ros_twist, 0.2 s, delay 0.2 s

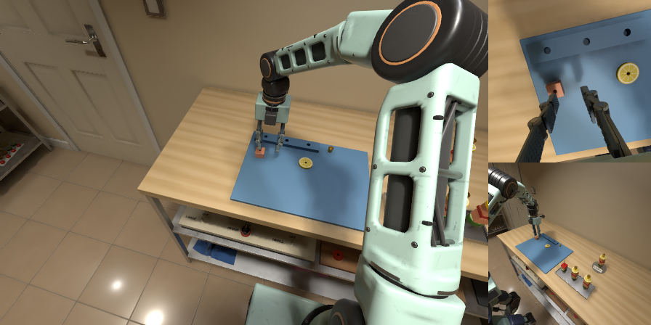R 536 229 82, -1 -1 -100, 7 -100 1, 46. Base. Camera -7 157 659, 60 18 -78, 28 -96 0

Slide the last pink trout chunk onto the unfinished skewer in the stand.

twist: {linear: {x: 0.001, y: 0.010, z: -0.005}, angular: {x: 0.00, y: 0.00, z: 0.00}}
gripper: {position: 0.046}
cmd_vel: {linear: {x: 0.000, y: 0.000}, angular: {z: 0.00}}
